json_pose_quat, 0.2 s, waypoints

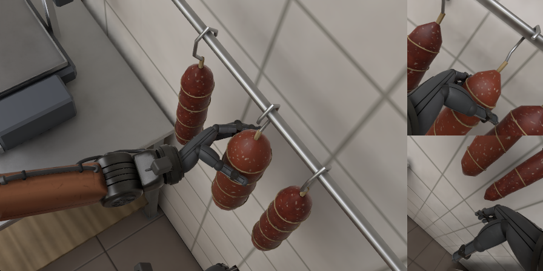R 491 62 1193, 0 0 -100, 100 0 0, 81, tips 13 -10 103, 18 89 104, 3 90 105, -11 90 102. L 627 177 1408, 62 -78 -1, -78 -62 0, 81, tips 14 8 104, 18 -87 105, 3 -87 106, -11 -88 103. Camera 308 -3 2136, 34 30 -89, 81 -57 11
{"right": {"position": [0.491, 0.062, 1.193], "rotation": [0.000, -0.707, -0.707, 0.000], "gripper": 0.081, "thumb": [0.013, -0.010, 0.103], "index": [0.018, 0.089, 0.104], "middle": [0.003, 0.090, 0.105], "ring": [-0.011, 0.090, 0.102]}, "left": {"position": [0.627, 0.177, 1.408], "rotation": [0.306, 0.642, -0.308, 0.632], "gripper": 0.081, "thumb": [0.014, 0.008, 0.104], "index": [0.018, -0.087, 0.105], "middle": [0.003, -0.087, 0.106], "ring": [-0.011, -0.088, 0.103]}}

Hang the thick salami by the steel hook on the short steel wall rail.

{"left": {"position": [0.614, 0.190, 1.409], "rotation": [0.308, 0.639, -0.308, 0.634], "thumb": [0.013, 0.011, 0.103], "index": [0.018, -0.089, 0.104], "middle": [0.003, -0.089, 0.106], "ring": [-0.011, -0.090, 0.102]}}
